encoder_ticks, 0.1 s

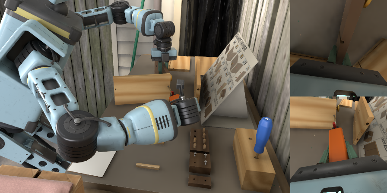R joints 76 66 -48 91 -48 61 -94, 542 -292 89, 20 87 -45, 95 -7 30, 42. L joints 133 7 -103 74 104 -82 -29, 560 -3 107, 0 0 -100, 100 -7 0, 15. Torso joints 343. Base. Camera 263 -1046 551, 18 87 -46, 98 -20 0
2913,2796,1500,3087,1503,2744,976,42,3559,2124,871,2888,3235,1119,1714,15,343,0,0,2048

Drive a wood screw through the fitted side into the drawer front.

2912,2794,1499,3090,1502,2740,979,32,3558,2123,871,2887,3235,1118,1713,0,343,0,0,2048
